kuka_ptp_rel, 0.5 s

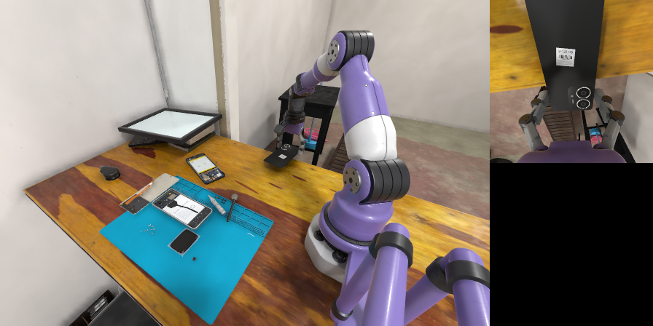R joints 51 39 89 0 52 -136, 237 -294 29, 0 0 -100, 100 -10 0, 71. Camera 46 326 422, 43 -69 -59, -85 -53 0

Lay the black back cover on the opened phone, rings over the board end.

PTP_REL {A1 -17.21, A2 -3.24, A3 2.06, A4 1.03, A5 1.18, A6 61.14}
GRIP(68.5)
